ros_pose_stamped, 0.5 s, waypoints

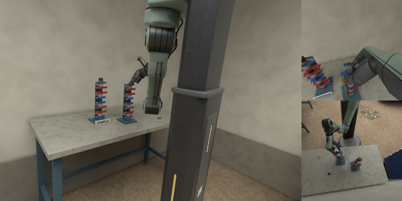R 530 -351 1046, 41 40 -82, 70 -71 0, 15, tips 21 31 149, 20 77 150, 9 54 76, -14 52 68. Base. Camera -320 626 1205, 54 -81 -21, -82 -57 9
pose: {position: {x: 0.5304, y: -0.3505, z: 1.0459}, orientation: {x: -0.883, y: -0.361, z: -0.279, w: 0.112}}
gripper: {position: 0.0149}
thumb: {thumb_x: 0.0213, thumb_y: 0.0315, thumb_z: 0.1488}
index: {index_x: 0.0205, index_y: 0.0772, index_z: 0.1502}
middle: {middle_x: 0.0085, middle_y: 0.0537, middle_z: 0.0761}
ring: {ring_x: -0.0138, ring_y: 0.0521, ring_z: 0.0678}
base: {forward: 0.0000, left: 0.0000, turn_left: 0.000}

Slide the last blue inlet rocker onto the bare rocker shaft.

pose: {position: {x: 0.5304, y: -0.3505, z: 1.0456}, orientation: {x: -0.883, y: -0.361, z: -0.279, w: 0.113}}
gripper: {position: 0.0245}
thumb: {thumb_x: 0.0213, thumb_y: 0.0239, thumb_z: 0.1489}
index: {index_x: 0.0195, index_y: 0.0866, index_z: 0.1502}
middle: {middle_x: 0.0085, middle_y: 0.0527, middle_z: 0.0801}
ring: {ring_x: -0.0138, ring_y: 0.0501, ring_z: 0.0708}
